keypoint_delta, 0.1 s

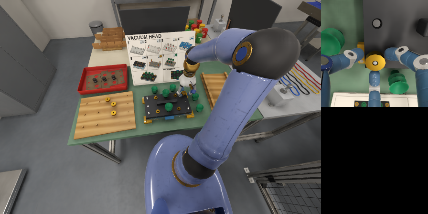R 143 574 472, 0 100 1, -94 0 34, 35, tips 0 -26 146, 22 12 146, -22 13 146. Base. Head -9 57. Camera 636, 0 84 54, 100 0 0

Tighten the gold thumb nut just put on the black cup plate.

R500500499508499530494500472t500501500i500500500m500500500 B500500500 E500499
